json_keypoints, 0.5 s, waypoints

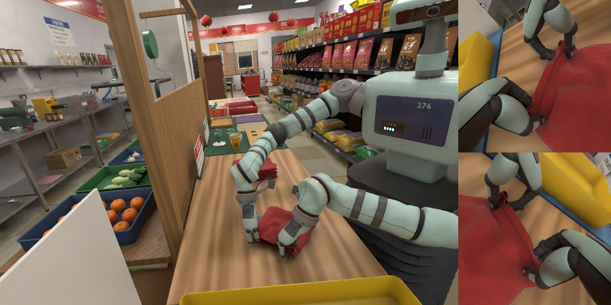R 572 -125 834, -22 -12 -97, 61 76 -24, 2, tips 14 34 102, 19 48 104, 3 49 104. L 521 -29 833, -22 -12 -97, -97 0 23, 1, tips 11 -34 102, 14 -48 105, 3 -47 104. Base. Camera 842 330 1333, -39 -84 -37, -89 45 -10
{"right": {"points": [599.2, -110.3, 949.9, 565.6, -133.0, 836.5, 578.9, -116.3, 831.3], "thumb": [14.4, 33.7, 102.0], "index": [19.0, 47.8, 103.9], "middle": [3.3, 48.7, 103.6]}, "left": {"points": [548.2, -14.8, 949.1, 511.0, -29.3, 835.4, 531.5, -29.4, 830.7], "thumb": [11.4, -34.1, 102.5], "index": [14.5, -48.1, 104.7], "middle": [2.6, -47.4, 103.8]}, "base": [0.0, 0.0, 0.000]}

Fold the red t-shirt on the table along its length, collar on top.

{"right": {"points": [592.8, -115.9, 968.5, 564.4, -136.3, 853.3, 576.6, -121.0, 849.3], "thumb": [15.7, 52.9, 92.9], "index": [16.7, 33.5, 98.0], "middle": [4.3, 41.7, 100.9]}, "left": {"points": [541.2, -17.9, 968.6, 508.6, -28.3, 853.1, 528.2, -28.4, 849.3], "thumb": [16.0, -54.1, 93.1], "index": [16.3, -31.6, 97.7], "middle": [3.9, -42.5, 101.2]}, "base": [-0.2, -0.1, 0.000]}
